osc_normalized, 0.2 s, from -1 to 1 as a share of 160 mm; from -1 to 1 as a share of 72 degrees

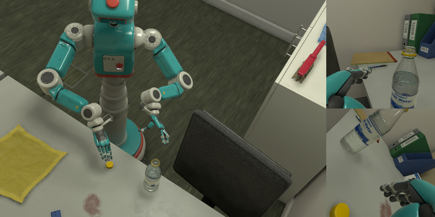R 472 -22 829, 25 8 -96, 86 43 26, 63, tips 10 -8 81, 14 69 82, 3 70 83, -8 70 80, -19 69 68. L 468 142 910, 71 -43 -56, -58 -81 -10, 63, tips 10 25 70, 13 -88 71, 3 -88 71, -8 -88 68, -21 -83 54. Camera 1154 13 2029, -59 13 -80, 7 99 11

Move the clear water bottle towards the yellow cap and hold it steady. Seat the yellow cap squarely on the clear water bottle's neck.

[-0.006, -0.002, -0.014, 0.001, 0.014, -0.008, -1.00, 0.000, 0.000, 0.000, 0.000, 0.000, 0.000, 0.000, 0.000, 0.000, 0.000, 0.000, 0.000, 0.000, 0.000, 0.000, 0.000, 0.000, 0.000, 0.000, 0.000, 0.000, -1.00, 0.000, 0.000, 0.000, 0.000, 0.000, 0.000, 0.000, 0.000, 0.000, 0.000, 0.000, 0.000, 0.000, 0.000, 0.000]
